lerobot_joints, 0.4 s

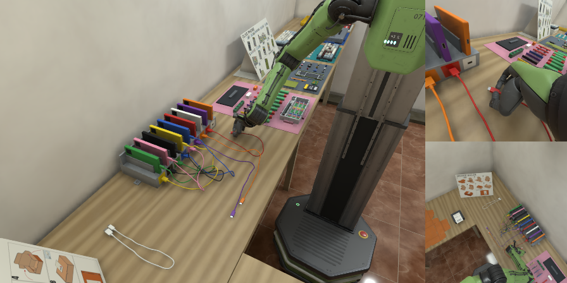R joints -29 35 93 -89 165, 165 -503 9, 21 -31 -93, -84 -54 -1, 1, tips 19 35 105, 19 58 107, 7 45 62, -10 43 55. Torso joints 848. Base. Camera 1050 6 789, -63 -45 -63, -56 83 -2
{"j1.pos": -29.0, "j2.pos": 35.1, "j3.pos": 92.8, "j4.pos": -89.1, "j5.pos": 165.0, "grip.pos": 1, "thumb_x.pos": 19.4, "thumb_y.pos": 35.5, "thumb_z.pos": 105.4, "index_x.pos": 18.8, "index_y.pos": 58.4, "index_z.pos": 106.6, "middle_x.pos": 6.7, "middle_y.pos": 45.1, "middle_z.pos": 62.1, "ring_x.pos": -10.1, "ring_y.pos": 43.4, "ring_z.pos": 55.3, "t1.pos": 848.1, "forward.pos": 0.0, "left.pos": 0.0, "turn_left.pos": 0.0}

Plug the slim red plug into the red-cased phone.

{"j1.pos": -30.2, "j2.pos": 37.7, "j3.pos": 95.4, "j4.pos": -89.9, "j5.pos": 166.8, "grip.pos": 0, "thumb_x.pos": 18.1, "thumb_y.pos": 38.3, "thumb_z.pos": 102.3, "index_x.pos": 18.8, "index_y.pos": 54.4, "index_z.pos": 103.6, "middle_x.pos": 6.7, "middle_y.pos": 45.4, "middle_z.pos": 62.3, "ring_x.pos": -10.1, "ring_y.pos": 43.9, "ring_z.pos": 55.3, "t1.pos": 848.1, "forward.pos": 0.0, "left.pos": 0.0, "turn_left.pos": 0.0}
